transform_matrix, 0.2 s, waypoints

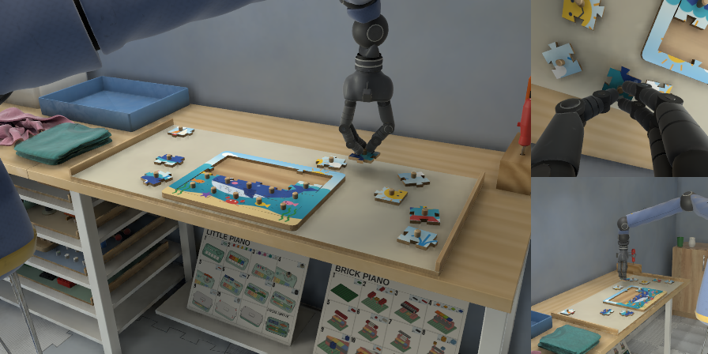R 916 -271 76, 0 0 -100, -45 89 0, 1, tips 0 -12 177, 15 13 179, -15 8 177. Camera -133 -891 570, 67 60 -43, 65 -76 -4
matrix: -0.895 -0.447 0.003 0.916 -0.447 0.895 0.000 -0.271 -0.002 -0.001 -1.000 0.076; gripper: 0.001; thumb: 0.000 -0.012 0.177; index: 0.015 0.013 0.179; middle: -0.015 0.008 0.177

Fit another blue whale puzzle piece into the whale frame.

matrix: -0.900 -0.435 -0.001 0.867 -0.435 0.900 0.000 -0.245 0.001 0.000 -1.000 0.081; gripper: 0.000; thumb: 0.000 -0.008 0.175; index: 0.015 0.008 0.177; middle: -0.015 0.008 0.176
